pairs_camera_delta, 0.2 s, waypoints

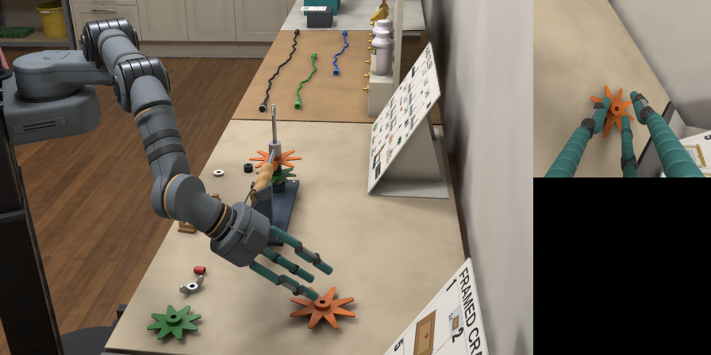R 86 186 1203, 79 52 34, 61 -72 -33, 46. Base. Camera 792, -4 -89 -46

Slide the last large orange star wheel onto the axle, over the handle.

position x=+11 y=+16 z=+1 rotation rx=+0.0 ry=+0.1 rz=+0.0 | base forward=+0 left=+0 turn_left=+0.0
